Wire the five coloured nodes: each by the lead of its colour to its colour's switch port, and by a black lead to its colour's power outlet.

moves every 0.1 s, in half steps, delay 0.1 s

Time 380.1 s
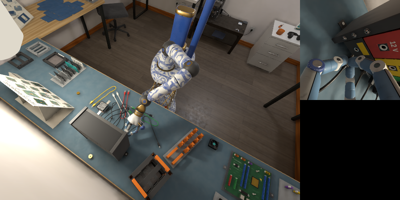C558 R478722322457565438410462522004t500488645i504502643m489507646e570646394

Ri499500499m505494497
hold
hold
R498498492494496501500
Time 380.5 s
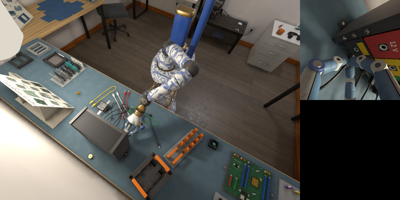C558 R478722322457565438410462522005t500487646i505502643m488507646e570646394

R495496485490492505500
R496496488490494505500
Ri499500499m506493496
Ri499500500m505494497
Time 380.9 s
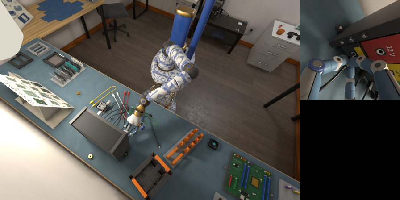C558 R477721319458561433410461521005t500487646i504502643m488507646e571650393

hold
hold
R499500497503498499500
R499498497507496497500
R498498496
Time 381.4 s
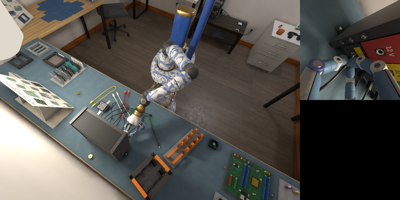C558 R477721319458562433410461520005t500487646i504502643m488507646e569649393

R498498496
R497500493
R497500493
R495502492m506494496
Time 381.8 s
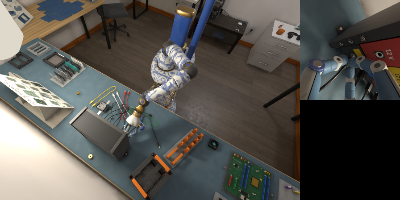C558 R476721318459563434410461519005t500487646i504502643m488507646e568648393

R495502492t500507496i498499498m508493495
R494502491t499508496i496498498m509492495
R495502490t499509495i496497497m510491494
R495504490t499510495i495497497m511491493
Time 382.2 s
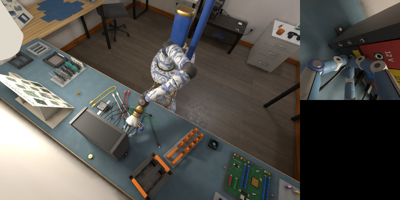C558 R476721317460563434410462519004t500488645i503502642m488506645e567648393

R494504491t499511494i493496495m513490492
R494504491t499511494m512491493
Rt499512494i494496496
Rt499512494
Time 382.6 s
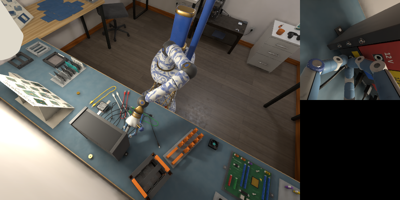C558 R476721317460563434410462519003t500487645i503501642m488505645e567648393

hold
Rt499510495i495497497m511493494
R498502496t500504498i498499499m505497498
R500500500t500499500i501500500m500500501
R502500501t500499500i501501500m499500500
R502500504t500499500i502501500m498500500
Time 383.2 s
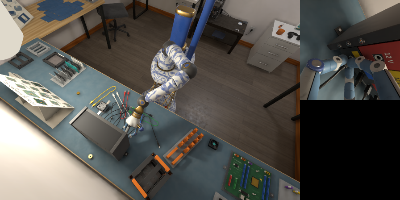C558 R476721317460563434410462519005t500486645i503501641m487506646e567648393

R505504508496500502500t500498499i503502500m498500499
R506508513490500505500t500497499i503502500m497501499
R507512516486500508500t500497500
R505512515485500509500t500499500m499500500
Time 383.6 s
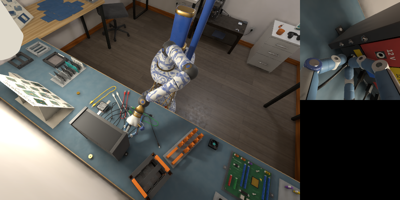C558 R477722319458559431411460520011t500483645i506503642m485507645e572654392

R504510509t500501500
R502504504495502504500t500501500
hold
R500500500500500500500t500498502i507504505m500503502
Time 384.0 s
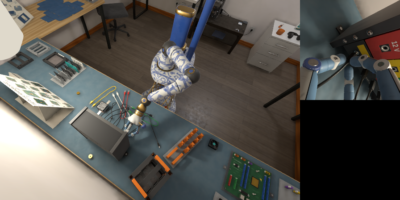C558 R478723320455553428412458523013t500483645i508505642m484506645e576659393

Rt500501502m503501502
Rt500503501i506504503
Rt500505500m505498500
Rt500505500m506497499
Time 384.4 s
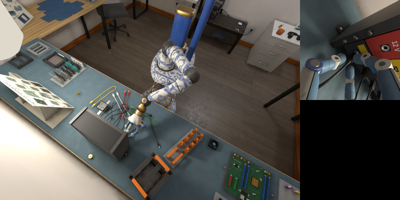C558 R478723320456553428412458523016t500485647i514508646m486508647e575658393

Rt500505500i501500500m505497499
Rt500501500m505497500
Rt500501500m501500500
Rt500507497i492495497m508496496
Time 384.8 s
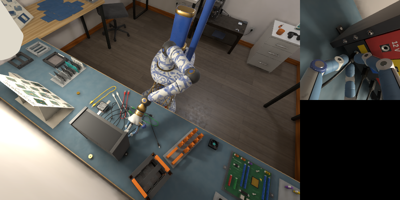C558 R478723320456553428412458523011t500488647i515509646m491505647e575658393

Rt500513493i485492492m514492490
Rt500510495i490494495m511494493
Rt500509495i492496496m511492493
Rt500511494i490494494m513491491
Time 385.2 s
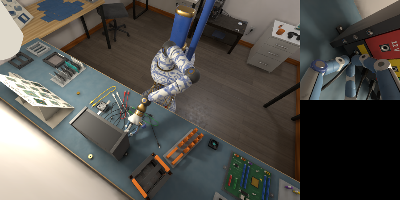C558 R478723320456553428412458523005t500490646i510506644m492506646e575658393

Rt500512494i489494494m515490491
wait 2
Rt500513493i488493492m516490489
R498500499
R498496499i487493492m517489489
R498494496t500515492i486492491m519488487
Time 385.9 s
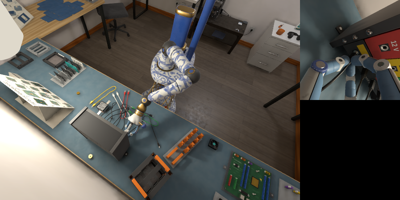C558 R478723320456553428412458523003t500491646i509505644m492506646e575658393

R497496493t500517491i484491490m520487485
R496500491t500517490
R493502489
R492502486m521487485
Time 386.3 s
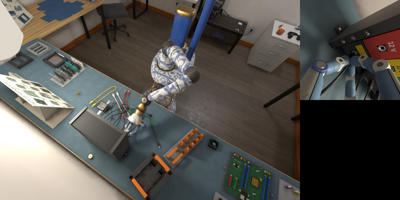C558 R477722320456553428412458523003t500491646i508504643m492505646e575658393

R492504483
R490504482
R492504483
R492504483t500516491i486492491m520488486
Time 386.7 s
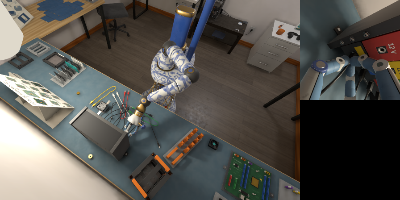C558 R477722319456553428412458523002t500491646i507504643m492505646e574658392

Rt500515492i488493492m519489487
Rt500511494i493496496m514492491
Rt500507497i498499499m509495495
Rt500505497i500500501m507496496
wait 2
R497500493
R502498501
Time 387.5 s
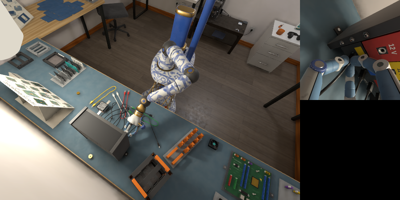C558 R477722319456553428412458523004t500490646i508505644m491505646e574657392

R504498505
R506498509t500506498i498499499
Rt500507497i497498498m509494495
R503498507t500508497i496497497m510493494
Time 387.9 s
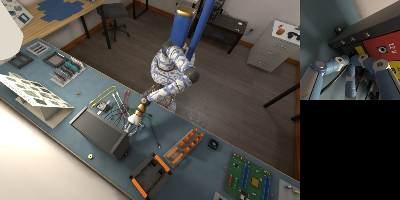C558 R477722320456553428412458523004t500491646i508505644m492507646e575658392

Rt500508496i495497497m510492494
Rt500509496i494497497m511491493
R501498506i494496496m512491492
R503498507t500504497i498499498m507494495
R504496509t500495499i505503501m497499498
R508490517t500489500i510505503m490503500
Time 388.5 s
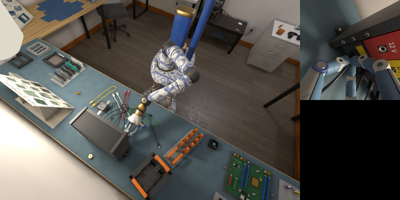C558 R478722320456553428412458523004t500490646i508505643m493507646e575657393

R515480526t500489501i510506504m488504501
R525468539i506504502
R537458551502496501500m497502500
R556442551503486499500
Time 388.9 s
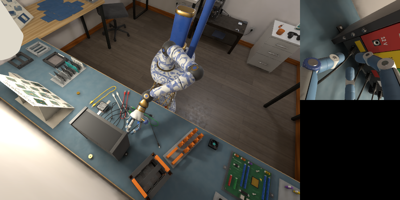C558 R483716328456553427412458522025t500479647i517510647m482510647e582651397

R571432541507474497500
R582440515509460496500
R588454491512446496500
R588478474514440497500
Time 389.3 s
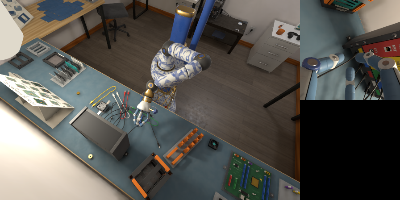C558 R501704332478558422409459495026t500479647i518511647m482511646e586637404

R584500470515442498500
R582526466514444499500e479510485
R579546464513446498500e481530474
R563562461510458499500e483544471
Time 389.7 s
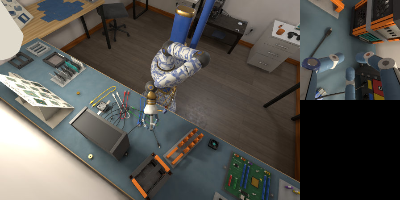C558 R518709325509566425418462457026t500479647i518511647m482511646e582637402

R548570464507470500500
R533566469503480499500
R520556475500490500500
R510542483500496500500
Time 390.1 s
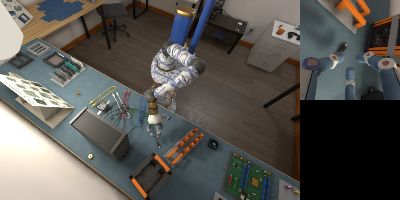C558 R526721319520568430426464444026t500479647i518511647m482511646e580644398

R506530490
R501514494
R501504498
R500500500
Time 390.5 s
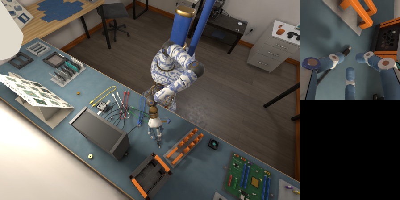C558 R527726317521568430427464443026t500479647i518511647m482511646e578649396

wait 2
R501506494500498500500
R505512484500496500500e497518493
R507520476500496500500
R508524472500496500500
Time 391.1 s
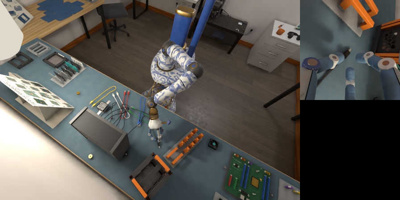C558 R528729314522568431428464441026t500479647i518511647m482511646e578652395

R506526475
R504526482500498500500
R505522489
R500516496
